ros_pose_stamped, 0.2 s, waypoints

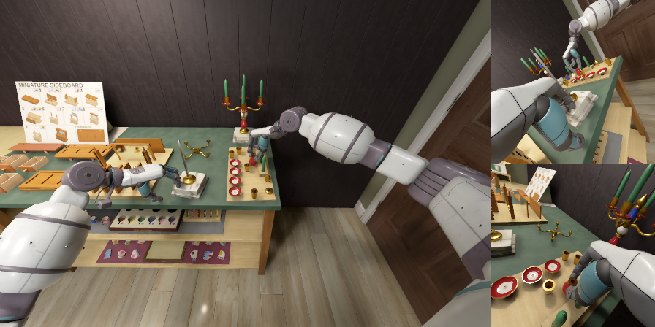R 813 -344 60, -3 28 -96, 97 23 3, 5, tips 21 40 153, 24 77 154, 9 54 83. L 769 41 44, 11 -31 -94, -30 90 -33, 61, tips 22 -17 153, 30 -99 155, 6 -99 154. Base. Head -24 40. Camera 219 -35 564, 70 -32 -64, -41 -91 0
right_pose: {position: {x: 0.8129, y: -0.3439, z: 0.0598}, orientation: {x: -0.610, y: -0.779, z: -0.100, w: 0.100}}
right_gripper: {position: 0.0047}
right_thumb: {thumb_x: 0.0208, thumb_y: 0.0402, thumb_z: 0.1528}
right_index: {index_x: 0.0242, index_y: 0.0767, index_z: 0.1543}
right_middle: {middle_x: 0.0089, middle_y: 0.0541, middle_z: 0.0831}
left_pose: {position: {x: 0.7688, y: 0.0407, z: 0.0441}, orientation: {x: -0.159, y: 0.973, z: -0.165, w: 0.029}}
left_gripper: {position: 0.0609}
left_thumb: {thumb_x: 0.0215, thumb_y: -0.0173, thumb_z: 0.1532}
left_index: {index_x: 0.0297, index_y: -0.0985, index_z: 0.1549}
left_middle: {middle_x: 0.0058, middle_y: -0.0987, middle_z: 0.1543}
base: {forward: 0.0000, left: 0.0000, turn_left: 0.000}
head: {pan: -0.422, tilt: 0.690}

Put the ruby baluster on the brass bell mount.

right_pose: {position: {x: 0.8134, y: -0.3439, z: 0.0595}, orientation: {x: -0.610, y: -0.779, z: -0.100, w: 0.101}}
right_gripper: {position: 0.0000}
right_thumb: {thumb_x: 0.0222, thumb_y: 0.0505, thumb_z: 0.1500}
right_index: {index_x: 0.0256, index_y: 0.0668, index_z: 0.1514}
right_middle: {middle_x: 0.0089, middle_y: 0.0541, middle_z: 0.0791}
left_pose: {position: {x: 0.7689, y: 0.0410, z: 0.0400}, orientation: {x: -0.160, y: 0.974, z: -0.160, w: 0.026}}
left_gripper: {position: 0.0599}
left_thumb: {thumb_x: 0.0215, thumb_y: -0.0167, thumb_z: 0.1532}
left_index: {index_x: 0.0297, index_y: -0.0987, index_z: 0.1549}
left_middle: {middle_x: 0.0058, middle_y: -0.0960, middle_z: 0.1548}
